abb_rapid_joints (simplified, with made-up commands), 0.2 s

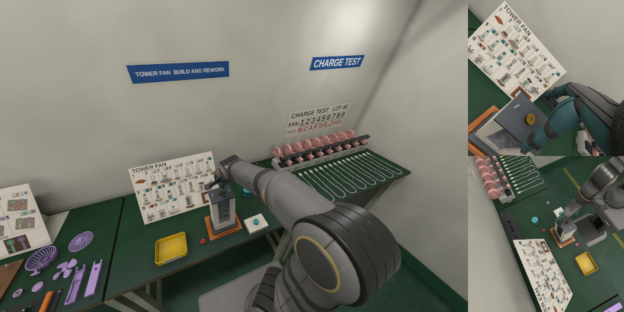R joints -35 -10 -30 124 -16 28 15, 455 21 283, 0 0 -100, 100 -1 0, 81, tips 13 -10 103, 20 89 104, 6 90 106. Torso joints 569. Base. Camera 20 128 776, 75 -29 -60, -36 -93 0
MoveAbsJ [-34.6,-10.3,-30.4,124.4,-15.6,28.1,14.8], v10, fine, tool0;
g_MoveTo 80.6;
Set_thumb [12.9,-10.2,103.3];
Set_index [20.1,89.0,104.4];
Set_middle [5.6,89.6,105.6];
Set_torso [569.4];
Set_base [0.0,0.0,0.0];

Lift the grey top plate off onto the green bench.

MoveAbsJ [-34.7,-8.7,-31.1,126.6,-14.7,24.3,13.9], v80, fine, tool0;
Set_thumb [13.0,-10.4,103.7];
Set_index [20.0,89.0,104.5];
Set_middle [5.6,89.7,105.5];
Set_base [0.1,0.1,0.0];
